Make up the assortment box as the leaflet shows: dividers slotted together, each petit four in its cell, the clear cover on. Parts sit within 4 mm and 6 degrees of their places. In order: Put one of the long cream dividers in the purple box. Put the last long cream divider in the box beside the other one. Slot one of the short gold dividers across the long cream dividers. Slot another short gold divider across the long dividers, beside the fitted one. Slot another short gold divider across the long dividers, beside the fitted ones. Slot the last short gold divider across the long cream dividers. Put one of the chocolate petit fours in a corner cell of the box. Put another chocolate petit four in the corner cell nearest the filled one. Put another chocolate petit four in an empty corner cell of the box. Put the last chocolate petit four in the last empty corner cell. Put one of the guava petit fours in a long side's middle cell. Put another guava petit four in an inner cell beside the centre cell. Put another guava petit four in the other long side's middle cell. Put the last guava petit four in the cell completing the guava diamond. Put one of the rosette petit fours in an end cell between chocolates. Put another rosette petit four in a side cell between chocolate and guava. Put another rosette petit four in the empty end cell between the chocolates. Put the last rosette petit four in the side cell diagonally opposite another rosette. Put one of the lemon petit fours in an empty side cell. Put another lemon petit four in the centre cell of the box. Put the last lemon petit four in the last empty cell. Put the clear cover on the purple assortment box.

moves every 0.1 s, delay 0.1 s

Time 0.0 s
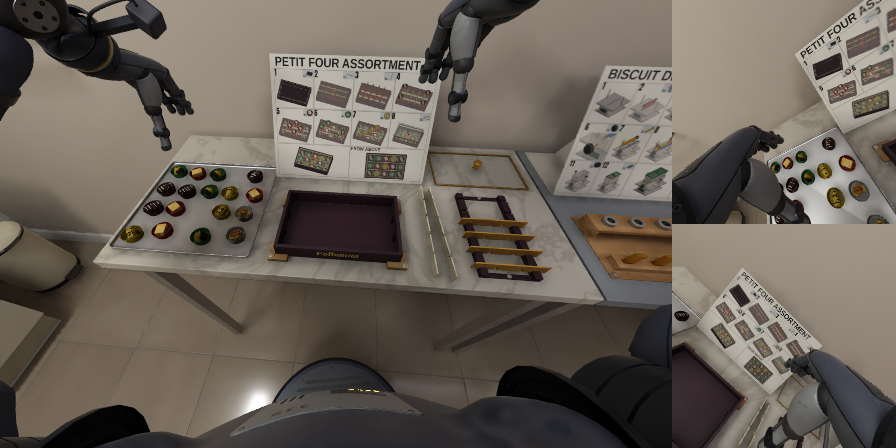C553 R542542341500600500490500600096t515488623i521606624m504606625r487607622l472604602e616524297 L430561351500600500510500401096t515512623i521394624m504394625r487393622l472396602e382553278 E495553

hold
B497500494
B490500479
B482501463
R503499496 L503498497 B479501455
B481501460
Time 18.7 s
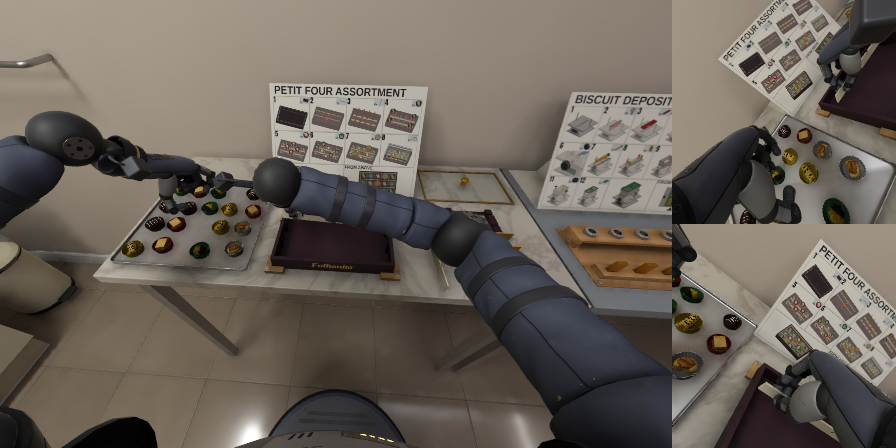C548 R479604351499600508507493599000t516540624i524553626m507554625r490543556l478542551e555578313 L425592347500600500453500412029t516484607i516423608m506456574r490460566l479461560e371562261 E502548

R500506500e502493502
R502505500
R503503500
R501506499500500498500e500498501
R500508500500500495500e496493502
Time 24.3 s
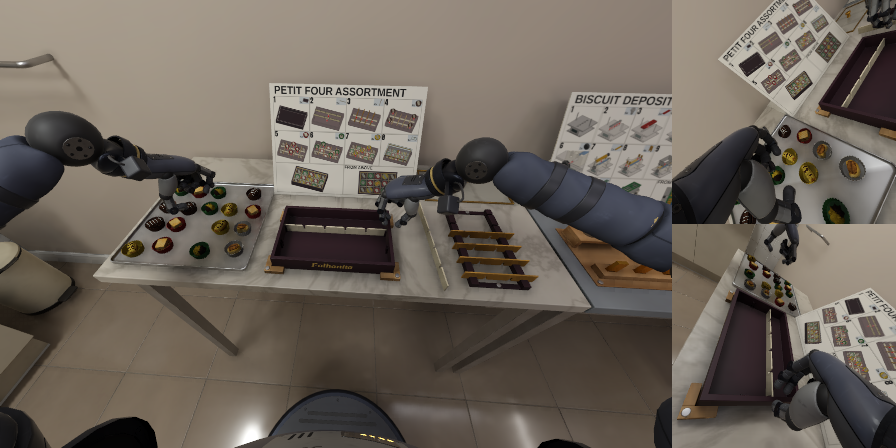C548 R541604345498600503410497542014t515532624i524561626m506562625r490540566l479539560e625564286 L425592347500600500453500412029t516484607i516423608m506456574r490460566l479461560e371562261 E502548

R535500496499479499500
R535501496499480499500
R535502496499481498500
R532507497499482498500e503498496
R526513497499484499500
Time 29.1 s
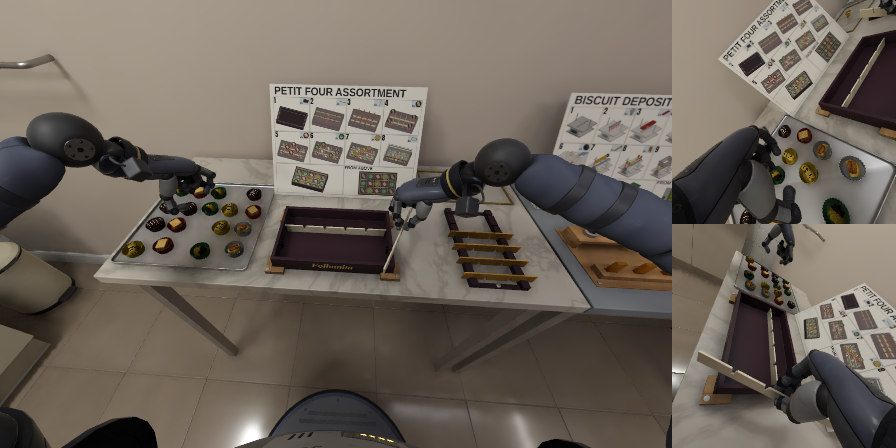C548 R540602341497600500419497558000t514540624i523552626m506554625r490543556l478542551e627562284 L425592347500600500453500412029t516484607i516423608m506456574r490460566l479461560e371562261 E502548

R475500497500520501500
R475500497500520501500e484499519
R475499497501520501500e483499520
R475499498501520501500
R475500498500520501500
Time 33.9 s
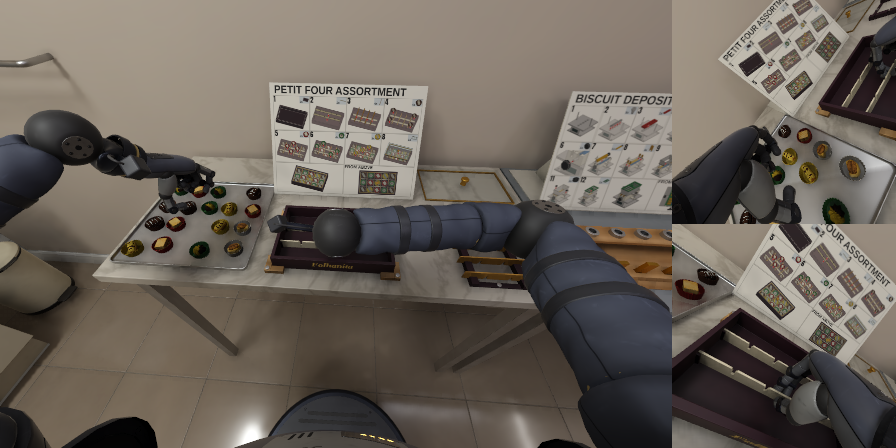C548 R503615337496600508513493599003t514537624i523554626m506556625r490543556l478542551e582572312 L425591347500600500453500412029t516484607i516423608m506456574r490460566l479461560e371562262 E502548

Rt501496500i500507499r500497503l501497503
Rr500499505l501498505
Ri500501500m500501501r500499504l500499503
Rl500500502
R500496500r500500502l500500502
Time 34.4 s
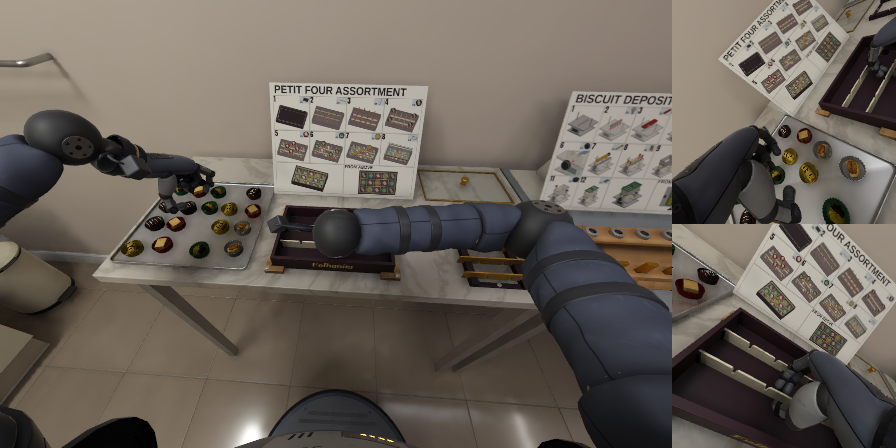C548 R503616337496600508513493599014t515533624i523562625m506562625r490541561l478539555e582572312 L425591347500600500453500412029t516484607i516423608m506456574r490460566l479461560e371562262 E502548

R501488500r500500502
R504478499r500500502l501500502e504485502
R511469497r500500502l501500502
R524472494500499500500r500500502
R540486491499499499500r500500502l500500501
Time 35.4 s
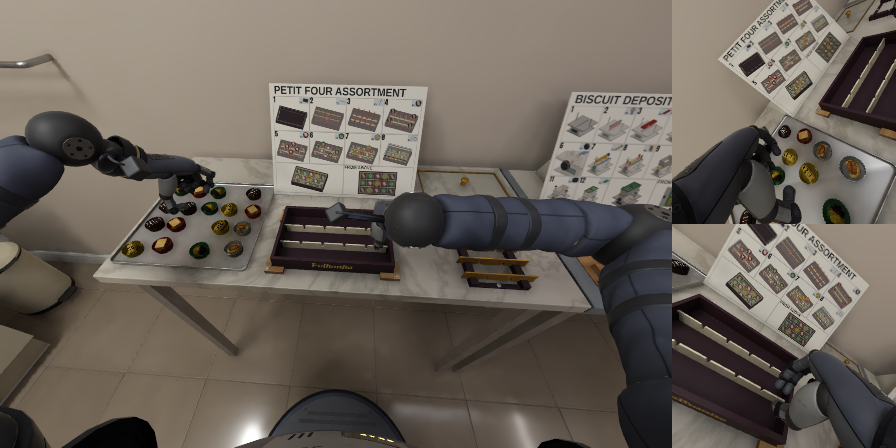C548 R532604330497600506510495599014t515533624i523562625m506562626r490541566l479539560e615564297 L425592347500600500453500412029t516484607i516423608m506456574r490460566l479461560e371562261 E502548

R553500488498499499500e548494450
R553500490498499499500e544493445
R554500494498499499500e538490442
R554500495e532488439
R553500493499498500500
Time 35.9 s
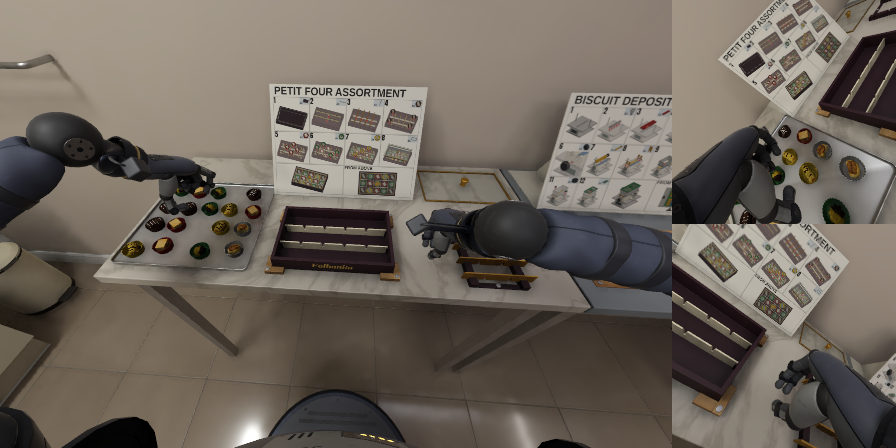C548 R561604326499600503508497600014t515533624i523562625m506562626r490541566l479539560e637560268 L425592347500600500453500412029t516484607i516423608m506456574r490460566l479461560e371562261 E502548

R552500488499498499500
R551500483498499499500 L500500499
R548502482
R543507485499499500500
R532512490
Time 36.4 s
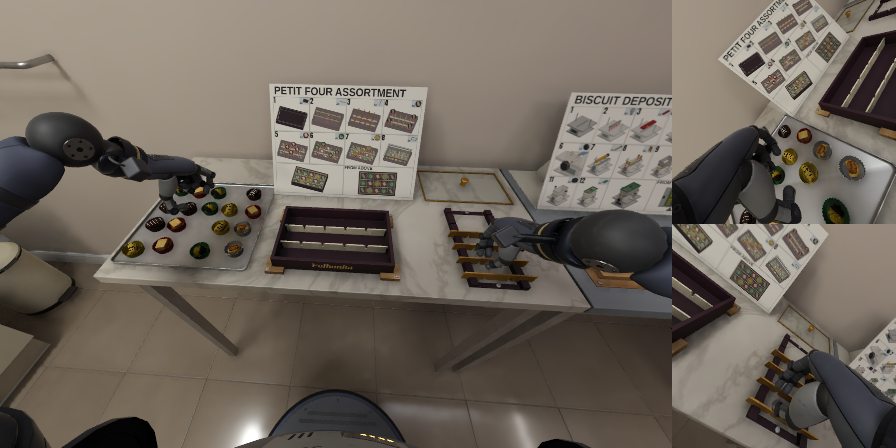C548 R588605319499600501506499600014t515533624i523562625m506562626r490541566l479539560e645553235 L425592347500600500453500412029t516484607i516423608m506456574r490460566l479461560e371562261 E502548

R516516495
R505514499
hold
R500501500500500499500
hold
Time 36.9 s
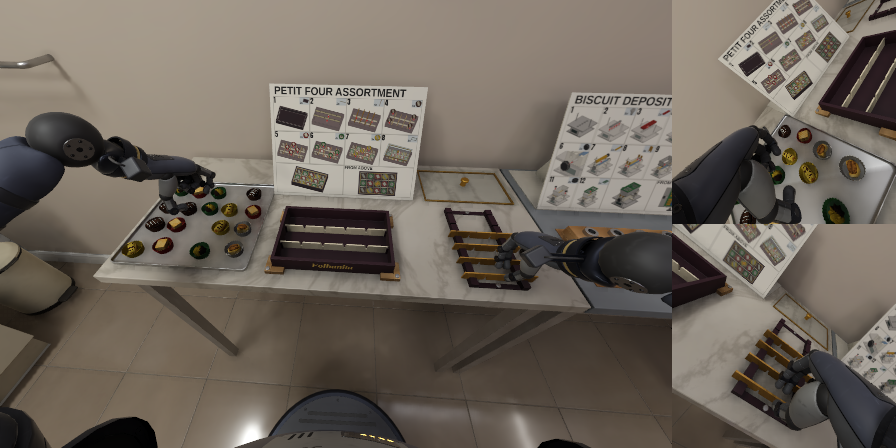C548 R594610317500600500505500600014t515533624i523562625m506562626r490541566l479539560e644552230 L425592347500600500453500412029t516484607i516423608m506456574r490460566l479461560e371562261 E502548

hold
R500506501
R499512501
R499513501
R500511501
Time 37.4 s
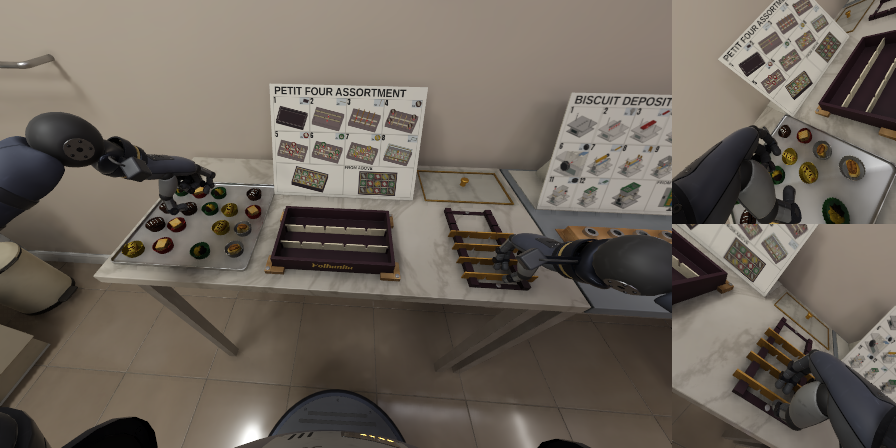C548 R594614317500600500505500600014t515533624i523562625m506562626r490541566l479539560e645553232 L425592347500600500453500412029t516484607i516423608m506456574r490460566l479461560e371562261 E502548

R500507501
hold
hold
hold
Rt500504500i500495500m500494500
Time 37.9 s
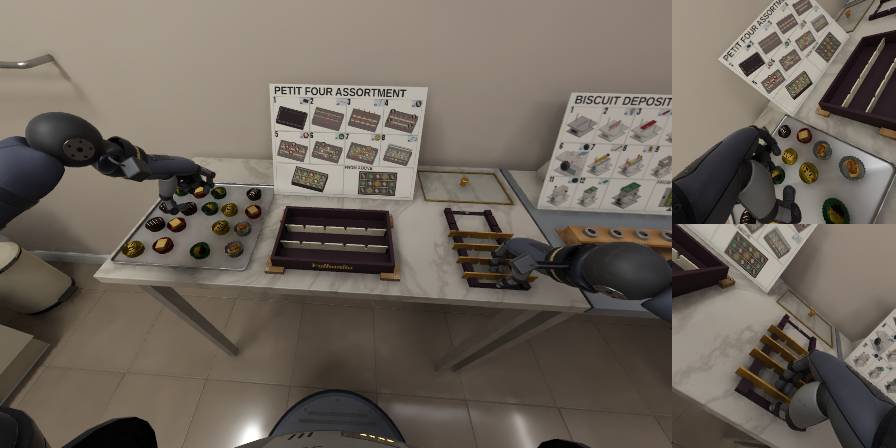C548 R594616318500600500505500600014t515533624i523562625m506562626r490541566l479539560e645553232 L425592347500600500453500412029t516484607i516423608m506456574r490460566l479461560e371562261 E502548

hold
Ri500494500m500494500
Rt500504501i500494500m500494500
Rt500504501i500494500m500495500
Rt500505500i500495500
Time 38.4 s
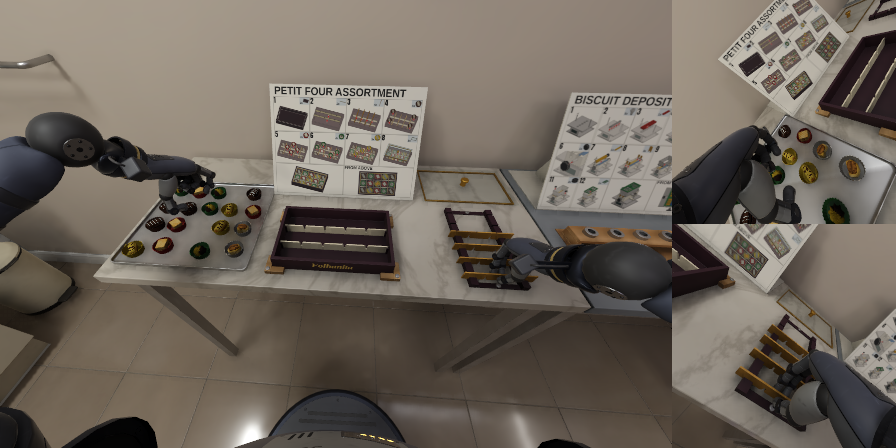C548 R594616318500600500505500600003t515537625i523555626m507554626r490541566l479539560e645553232 L425592347500600500453500412029t516484607i516423608m506456574r490460566l479461560e371562261 E502548

Rt500505498i500498499m499497498
Rt501512495i499495497m499494496r500500498l500501498
Rt502517493i498492496m499491495r500500497l501500497
Rt502518492i498494496r500500497l501500497
R500494499t502518493r500500497l501501497
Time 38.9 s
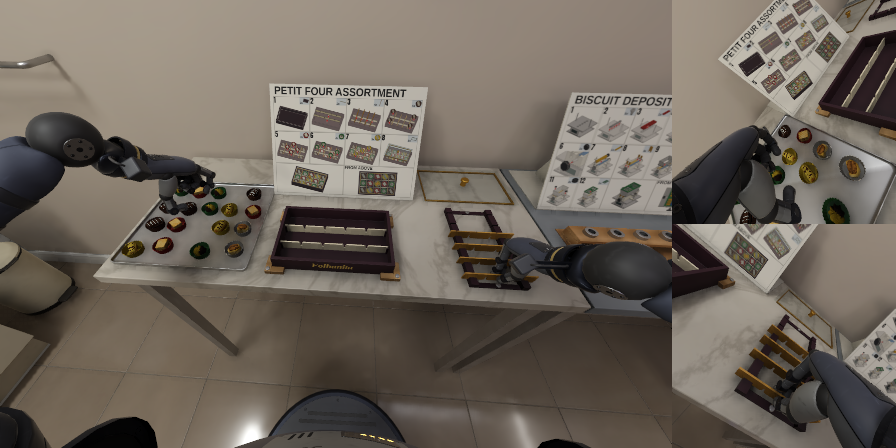C548 R594616318500600500505500600000t515538625i523551626m506552625r490541564l479539558e645553232 L425592347500600500453500412029t516484607i516423608m506456574r490460566l479461560e371562261 E502548

R500484499m499493496r500500497l501500498
R495473501500498500500r500500497l500500498
R486464504500494500500t502516494r500500497l500500498
R474469507500489501500
R461484510500484501500i498491497r500501497l500501498
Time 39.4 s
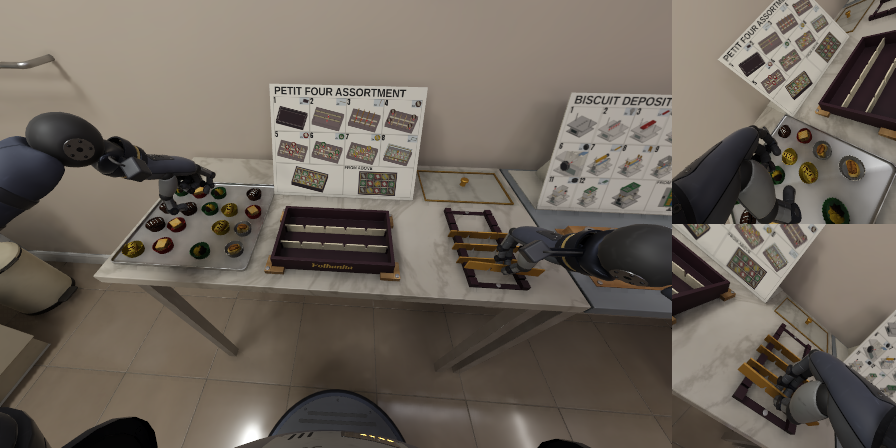C548 R590604319500600501499499600000t515539624i523553625m505552625r490541559l479540554e645553235 L425592347500600500453500412029t516484607i516423608m506456574r490460566l479461560e371562261 E502548

R454496513500482501500
R451500514501481501500
R451501513501480501500r499501499l500501499e493507545
R451500512501480502500
R451499512501480502500
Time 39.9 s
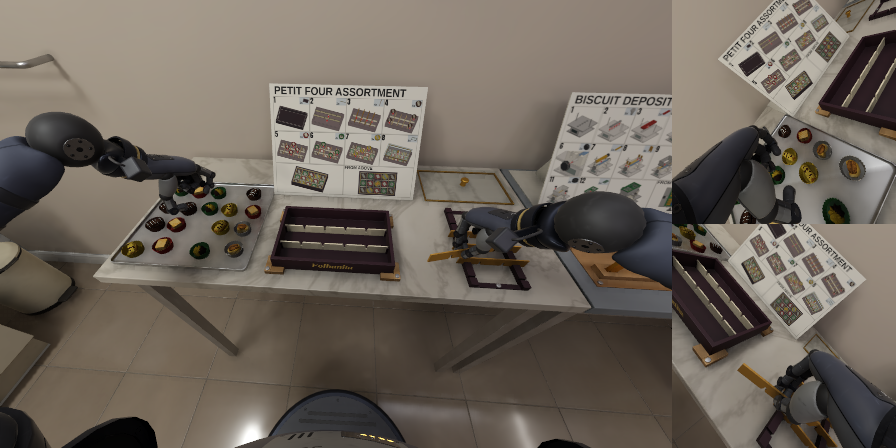C548 R568602324498600501469499595000t515539624i523553626m505552625r490542557l478541552e642557253 L425592347500600500453500412029t516484607i516423608m506456574r490460566l479461560e371562261 E502548

R451500513501480502500
R452500513500480501500
R452500513500481501500
R451500512501481502500
R451500512501480502500e472503539
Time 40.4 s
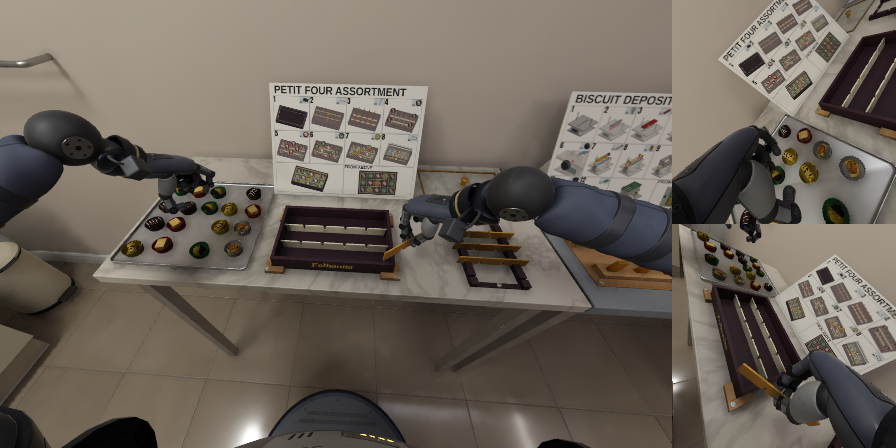C548 R542601331496600500437498578000t515539624i523553626m505552625r490542556l478541551e632560278 L425591347500600500453500412029t516484607i516423608m506456574r490460566l479461560e371562261 E502548

R451500513500480502500
R451500513500480502500
R451501512500481502500
R452499513500481502500
R452499513500480502500
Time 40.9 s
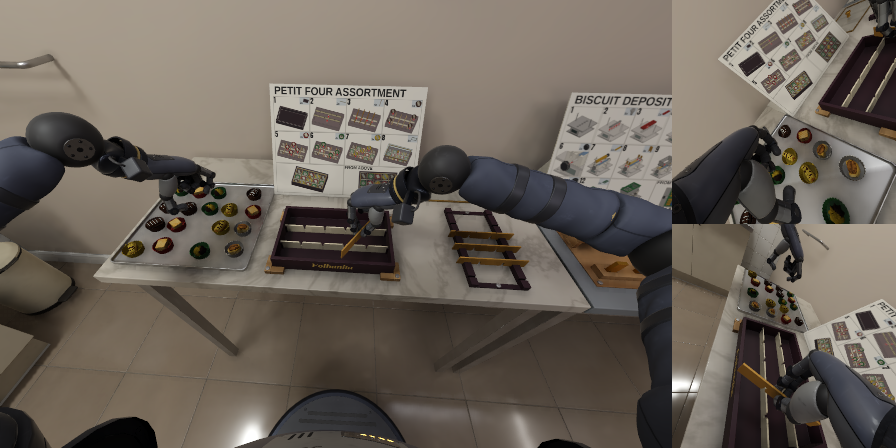C548 R512602337493600497412495547000t515539624i523553626m505552625r490542556l478541551e609564301 L425592347500600500453500412029t516484607i516423608m506456574r490460566l479461560e371562261 E502548

R451500513500480501500
R452500512500481501500t501516494r500501499e451503525
R455500512500482502500e453503520
R464503510500486502500e460504514
R478508506500491501500
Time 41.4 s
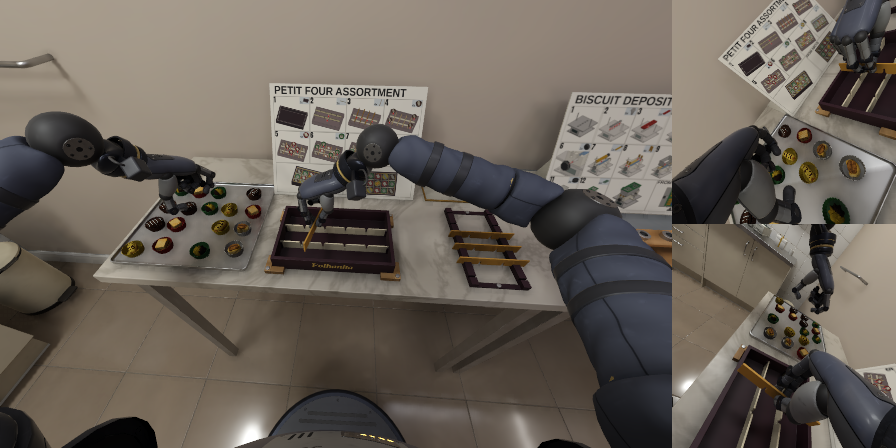C548 R490602343493600494401494516000t515539624i523553626m505552625r490543556l478541551e589565311 L425592347500600500453500412029t516484607i516423608m506456574r490460566l479461560e371562261 E502548

R490509502
R497506501501499500500
R500502500
hold
hold
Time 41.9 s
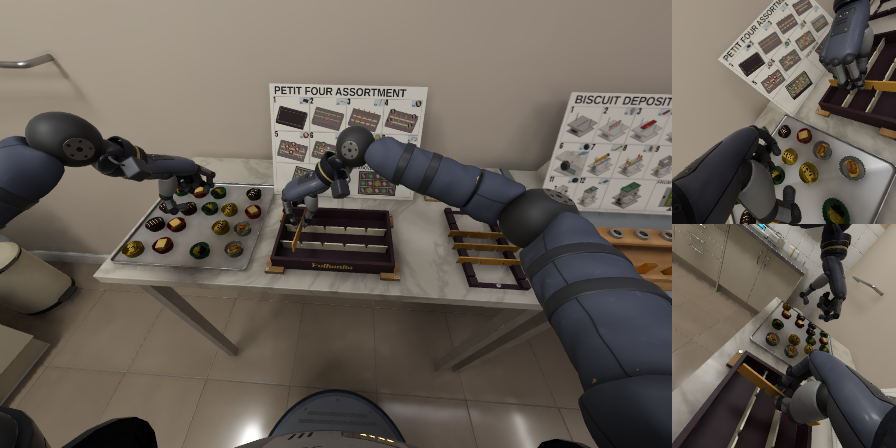C548 R483605345493600494401493507000t515539624i523553626m505552625r490543556l478541551e581568313 L425592347500600500453500412029t516484607i516423608m506456574r490460566l479461560e371562261 E502548

R500501498501496501500
R500502496502492501500
R500504497502493500500
R500505499
R500505501500500500500
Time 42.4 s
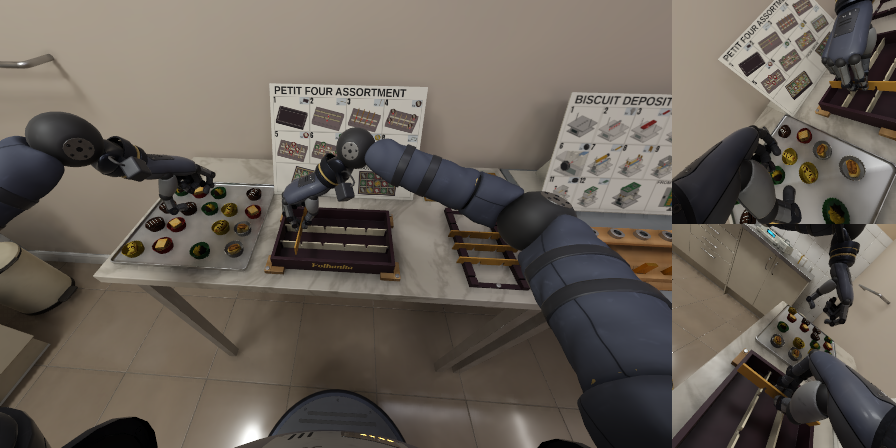C548 R483606344493600495400493499000t515539624i523553626m505552625r490543556l478541551e580569313 L425592347500600500453500412029t516484607i516423608m506456574r490460566l479461560e371562261 E502548

R501504503
R501504502504500500500
R500505499507500499500
R500506498505500499500
R500507498502500500500
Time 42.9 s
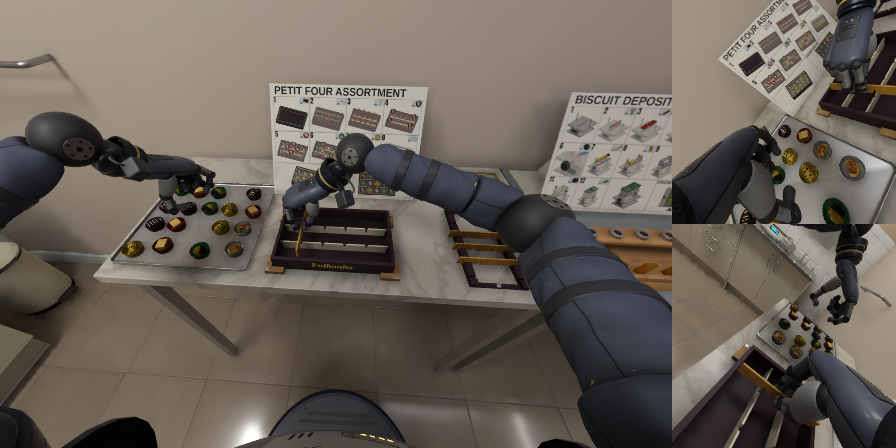C548 R483609344493600500400493499000t515539624i523553626m505552625r490543556l478541551e581570313 L425592347500600500453500412029t516484607i516423608m506456574r490460566l479461560e371562261 E502548

R500509499t500516494i498491496m500493497
R500509499
R500509500
R500509500
R500508500
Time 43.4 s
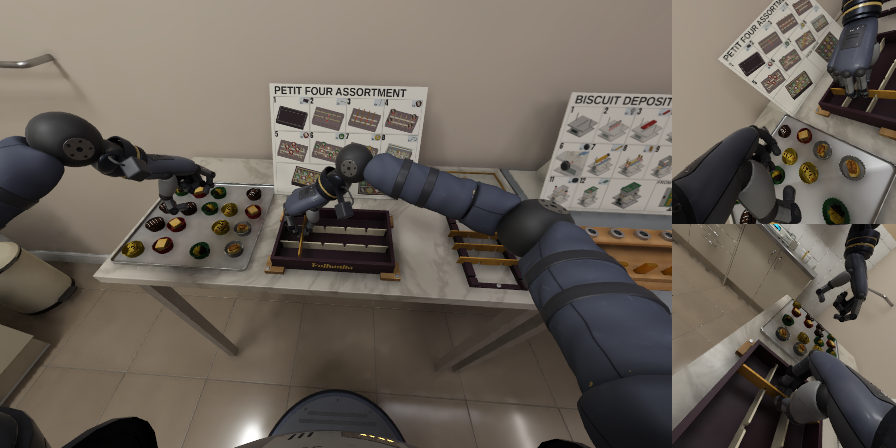C548 R483613344493600502400493499000t514539624i522552625m506552626r490543556l478541551e582573312 L425592347500600500453500412029t516484607i516423608m506456574r490460566l479461560e371562261 E502548

R500506500
R500505500
hold
hold
R500500500
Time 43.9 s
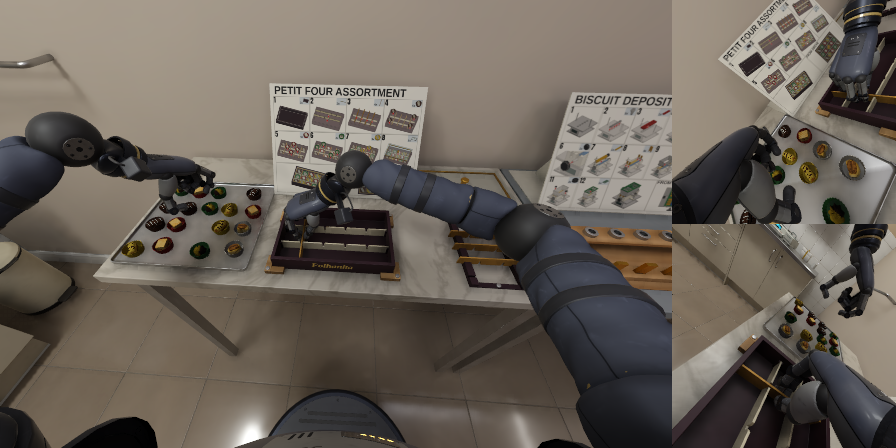C548 R483616344493600502400493499000t514539624i522552625m506552626r490543556l478541551e581574312 L425592347500600500453500412029t516484607i516423608m506456574r490460566l479461560e371562261 E502548

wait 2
Rt500508497i500496498m500496498
Rt500501500i500499500m500499500
Rt500498500i500501500m500502500
Rt500498500i500503500m500503500
Rt500497500i500504500m500504500
Rt500494500i500507500m500507500r500499502l500499502
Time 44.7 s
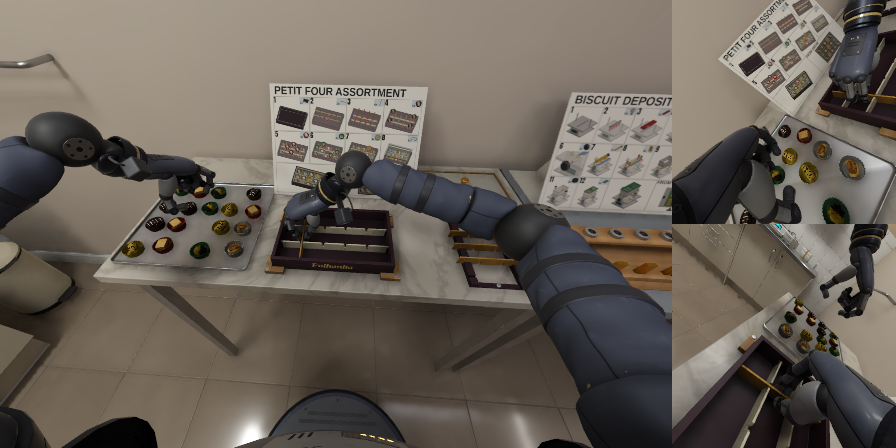C548 R483616344493600502400493499003t514537624i523555625m506555626r490543556l478541551e581574312 L425592347500600500453500412029t516484607i516423608m506456574r490460566l479461560e371562261 E502548

Rt501496500r500497503l500499504
Rr500498506l500499503
Ri501501500r500499504l501499505
hold
R501496499r500500502l501499504
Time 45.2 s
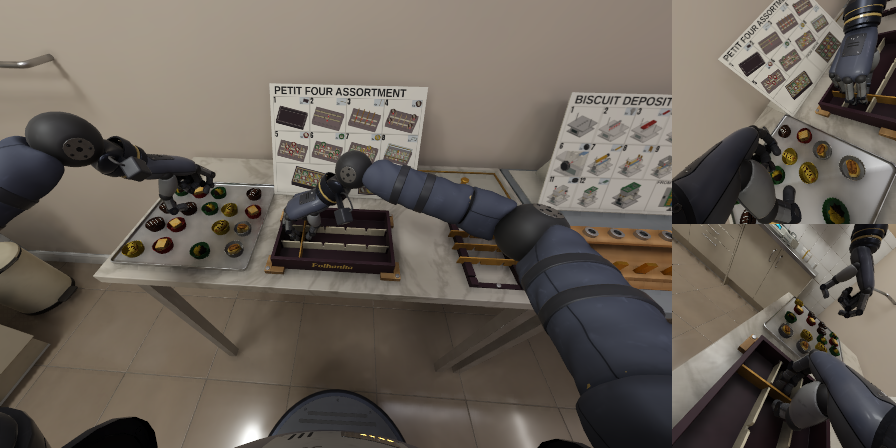C548 R483616344493600502400493499014t515533624i523561625m506561626r490540562l478540556e581574312 L425592347500600500453500412029t516484607i516423608m506456574r490460566l479461560e371562261 E502548

R501488499r500500502l500500502
R504478499500502500500r500500502e505486502
R511469498500505500500r500500502e514481500
R523472496500509500500r500500502e526482495
R536485494500515499500e538488488
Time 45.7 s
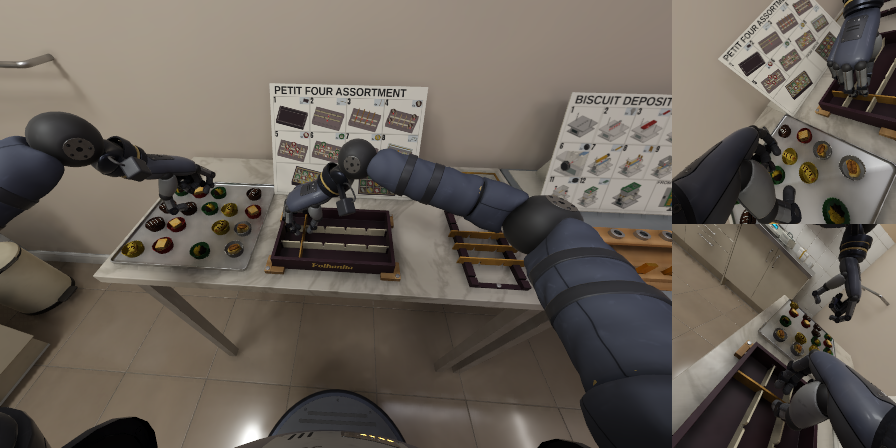C548 R486606343493600503400493504014t515532624i524561625m506561626r490540565l478539559e588567311 L426592347500600500453500412029t516484607i516423608m506456574r490460566l479461560e371562261 E502548

R545496492499518499500r500500501e544493482
R547500492499519500500e545494478
R546500492499519500500
R545500492499520499500
R546500492499520499500
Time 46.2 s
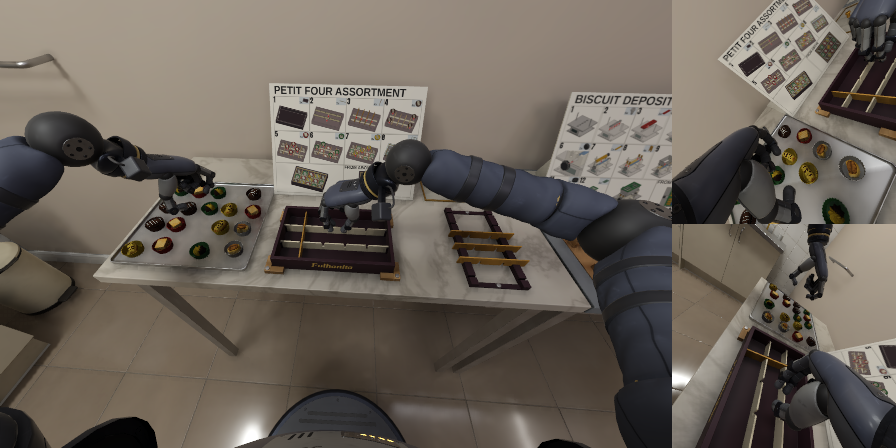C548 R510604340495600504407494537014t515532624i524561625m506561626r490540566l478539559e611564300 L425592347500600500453500412029t516484607i516423608m506456574r490460566l479461560e371562261 E502548

R546501492499519499500
R546500492499519499500
R546500492499519499500
R546500492499519499500
R546500492499519499500
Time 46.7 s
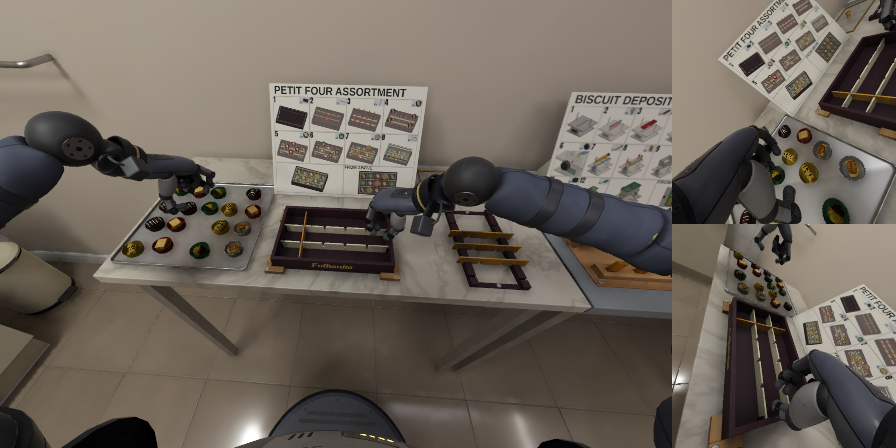C548 R534604336497600504426496567014t515532624i524561625m506561626r490540566l478539559e628562283 L425592347500600500453500412029t516484607i516423608m506456574r490460566l479461560e371562261 E502548

R546500493498520499500
R546500493498520499500e520492465
R546500493499519500500e518491463
R546500492499519500500e516492462
R546500492499519499500
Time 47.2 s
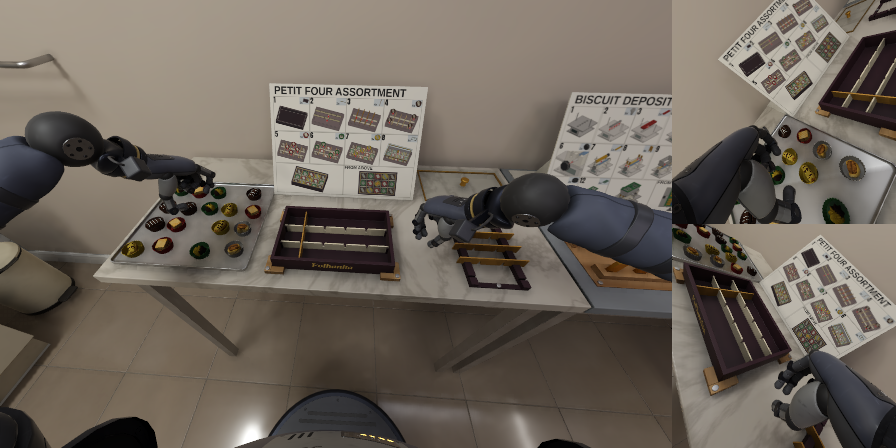C548 R559604333499600503455497589014t515532624i524561625m506561626r490540566l478539559e639559263 L425592347500600500453500412029t516484607i516423608m506456574r490460566l479461560e371562261 E502548

R546500492499519499500
R546500493499519500500
R546500492499520500500
R544503493499519500500
R541507493499517500500
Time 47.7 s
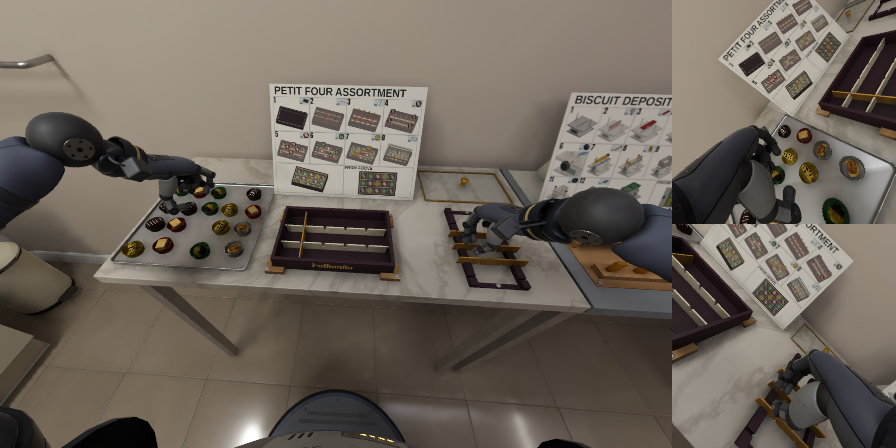C548 R584604329500600501490499599014t515532624i524561625m506561626r490540566l478539559e644556244 L425592347500600500453500412029t516484607i516423608m506456574r490460566l479461560e371562261 E502548

R531512495499513500500
R516516498499507499500
R505514499
R501507500
hold
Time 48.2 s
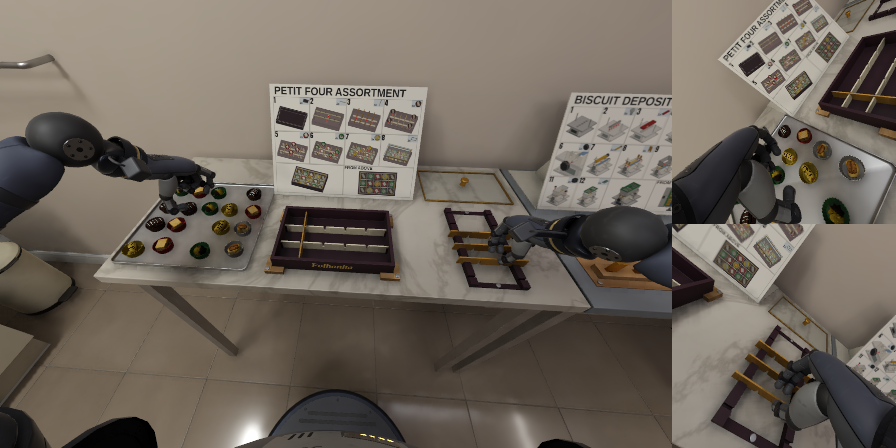C548 R595610327500600500505500600014t515532624i524561625m506561626r490540566l478539559e644555239 L425592347500600500453500412029t516484607i516423608m506456574r490460566l479461560e371562261 E502548

hold
R499505501
R499511502
R499513502
R500511501
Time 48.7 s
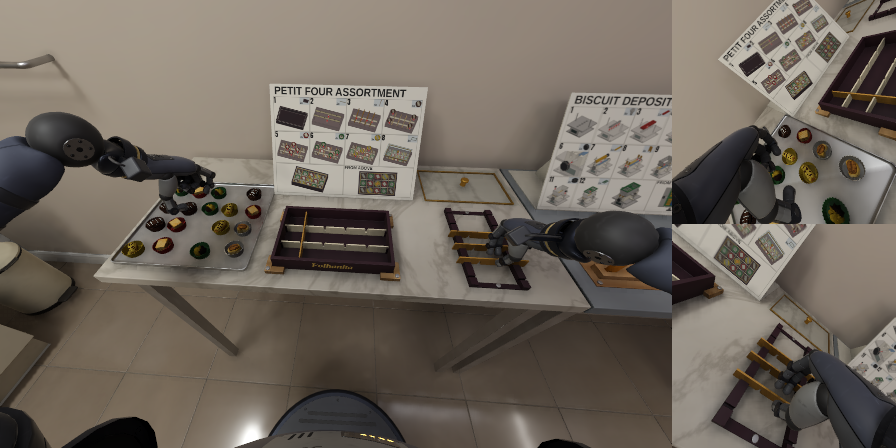C548 R595613328500600500505500600014t515532624i524561625m506561626r490540566l478539559e644556241 L425592347500600500453500412029t516484607i516423608m506456574r490460566l479461560e371562261 E502548

R500507500
R500502500501500500500
hold
hold
Rt500502500i500498500m500497499
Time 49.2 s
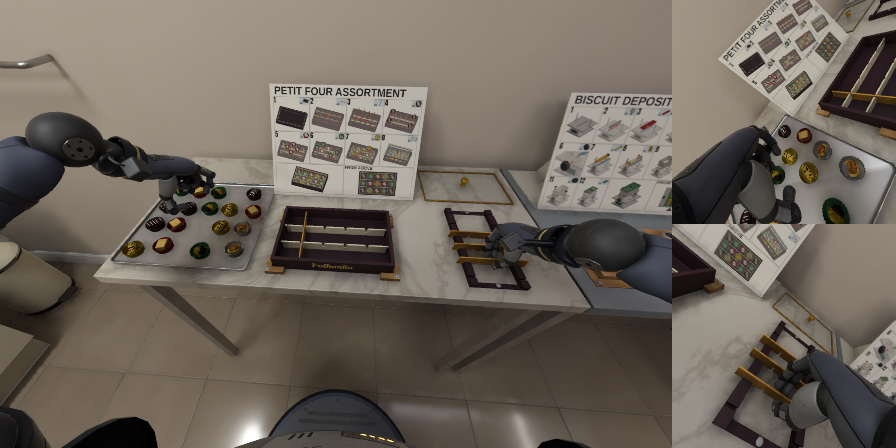C548 R595616328500600500505500600014t515532624i524561625m506561626r490540566l478539559e644556241 L425592347500600500453500412029t516484607i516423608m506456574r490460566l479461560e371562261 E502548

Rt500504500i500495500m500494499
Rt500504500i500495500
Rt500504500i500495500m500495500
Rt500504500i500495500m500496500
Rt500504500i500495500m500496500
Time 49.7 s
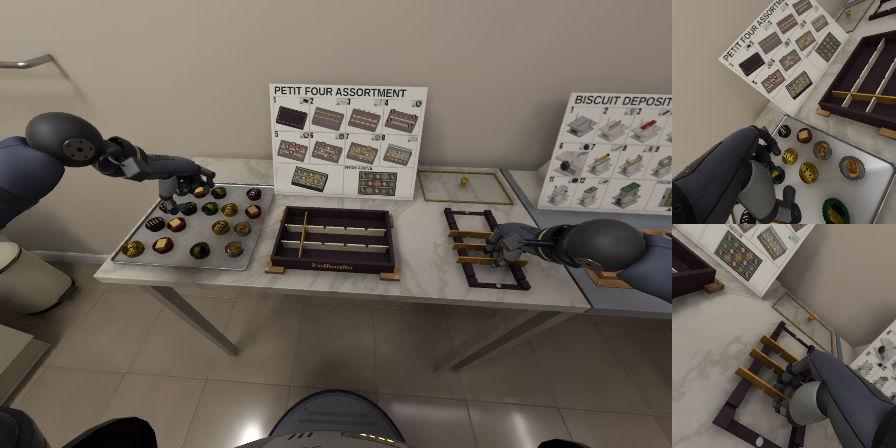C548 R595616328500600500505500600002t515537624i524554626m506554625r490540566l478539559e644556241 L425592347500600500453500412029t516484607i516423608m506456574r490460566l479461560e371562261 E502548

Rt500501500i500498500m501500500
Rt501507497i499497498m500497498r500500499l501500499
Rt501514495i498494497m500495497r500500497l501500497
Rt502517493i498493496m499493496
Rt502515494r500500497l501500497
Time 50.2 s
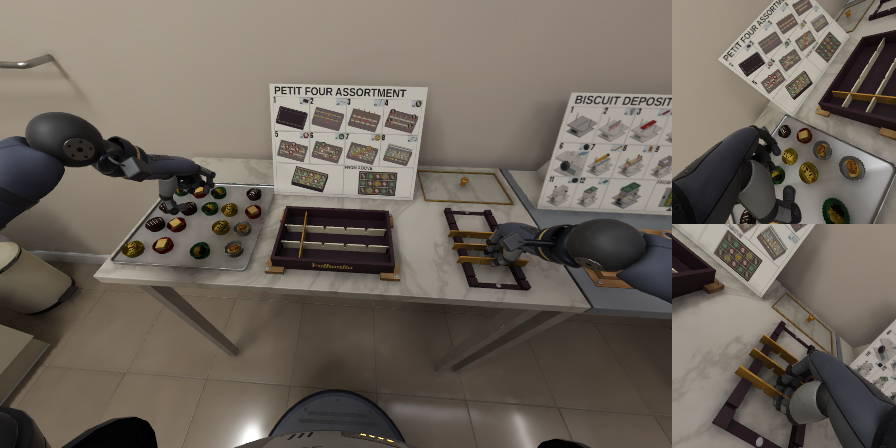C548 R595616328500600500505500600000t515539624i524553625m507553625r490540564l479540557e644556241 L425592347500600500453500412029t516484607i516423608m506456574r490460566l479461560e371562261 E502548

Rt502515494i498492497m499492496r500500497
Rl500500498
Rr500500497l500500498
hold
R500492500r500501497l500501498
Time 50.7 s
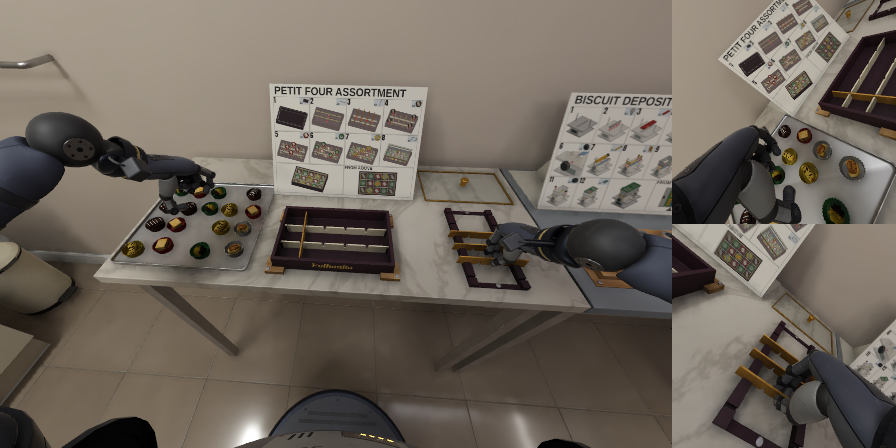C548 R595616328500600500505500600000t515540624i524553625m506553625r490540559l479540554e644556241 L425592347500600500453500412029t516484607i516423608m506456574r490460566l479461560e371562261 E502548

R499481500
R493470501500497500500
R485464502500493500500r500501499l500501499
R473473505500488501500
R463489507500483501500
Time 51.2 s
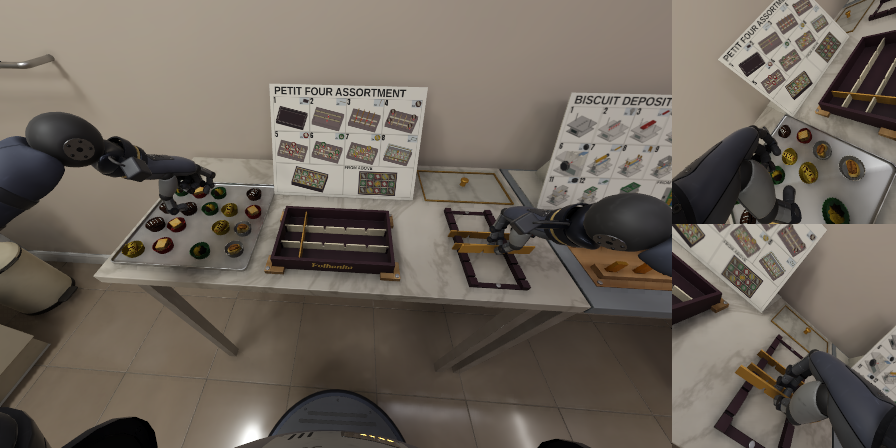C548 R588602329500600501495499600000t515540624i524553625m506553625r490541557l478541552e644555244 L425592347500600500453500412029t516484607i516423608m506456574r490460566l479461560e371562261 E502548

R457499508501480501500r499501499
R457500508501480501500e495504530
R457500508501480502500e492502532
R457499508501481502500
R456500507500481501500
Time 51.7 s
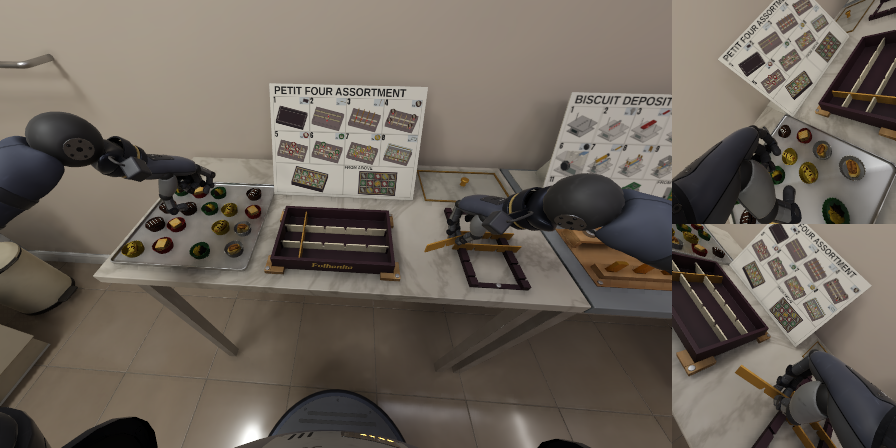C548 R565601333497600501460497592000t515540624i524553625m506553625r490542556l478542551e640558260 L425592347500600500453500412029t516484607i516423608m506456574r490460566l479461560e371562261 E502548

R457501507500480501500
R457501508500480502500
R457500508501480502500
R457500508501480502500
R457500508500481502500e477502535
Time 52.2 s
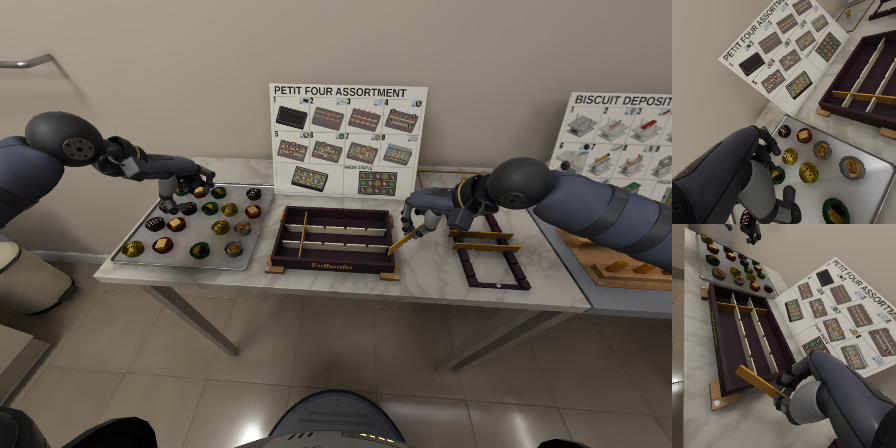C548 R542602336495600500430496571000t515540624i524553625m506553625r490542556l478542551e631562279 L425592347500600500453500412029t516484607i516423608m506456574r490460566l479461560e371562261 E502548

R457500508500481501500
R457499508500480501500
R457499508500480502500
R457500508500481502500
R457500508500481501500
